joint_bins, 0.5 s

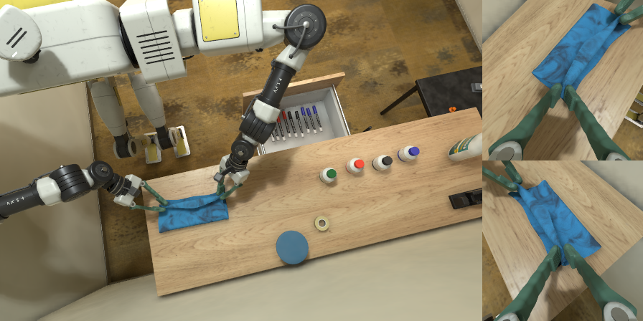R joints 120 7 -105 115 -44 -46 -67, 515 127 260, 47 54 -70, 86 -47 21, 7. L joints -18 103 27 127 -26 -6 -117, 521 351 261, 44 -44 -78, -86 -47 -22, 5. Torso joints 334. Camera 629 394 1238, -21 5 -98, 22 97 0

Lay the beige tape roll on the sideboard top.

127 126 128 131 124 124 133 55 131 123 126 132 125 126 126 55 128
